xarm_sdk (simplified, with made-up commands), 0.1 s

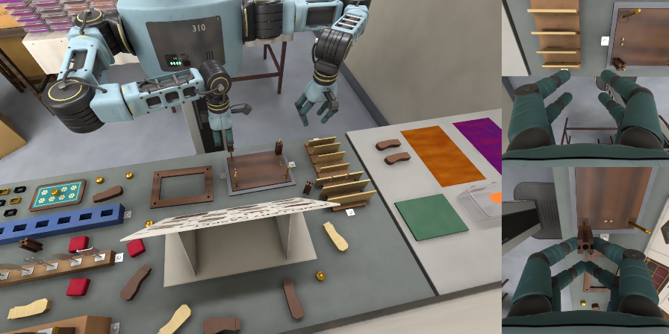R 304 56 122, 3 -1 -100, 100 2 3, 12, tips 19 -14 130, 19 14 130, -19 5 126, -19 -5 126. L 312 340 180, 0 0 -100, 0 -100 0, 39, tips 19 28 131, 19 -28 131, -19 -28 131, -19 28 131. Base. Camera 809 54 691, -56 10 -82, 18 98 -1
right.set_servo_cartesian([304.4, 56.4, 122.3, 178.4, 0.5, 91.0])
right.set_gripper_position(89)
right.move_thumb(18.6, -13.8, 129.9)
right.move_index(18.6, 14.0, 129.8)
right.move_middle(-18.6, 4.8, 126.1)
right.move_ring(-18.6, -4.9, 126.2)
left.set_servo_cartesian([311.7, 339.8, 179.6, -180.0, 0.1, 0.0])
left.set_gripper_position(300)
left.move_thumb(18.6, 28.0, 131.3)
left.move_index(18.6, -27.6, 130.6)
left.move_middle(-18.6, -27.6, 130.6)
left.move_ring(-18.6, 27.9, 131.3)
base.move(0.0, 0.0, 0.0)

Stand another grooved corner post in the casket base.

right.set_servo_cartesian([304.1, 56.5, 122.4, 178.4, 0.5, 91.0])
right.set_gripper_position(1)
right.move_thumb(18.6, 11.6, 116.7)
right.move_index(18.6, -26.5, 99.2)
right.move_middle(-18.6, -21.9, 106.3)
right.move_ring(-18.6, 21.9, 106.3)
left.set_servo_cartesian([311.7, 340.0, 179.7, -179.9, 0.1, 0.0])
left.move_thumb(18.6, 28.5, 131.1)
left.move_index(18.6, -28.0, 130.6)
left.move_middle(-18.6, -28.0, 130.6)
left.move_ring(-18.6, 27.8, 130.6)
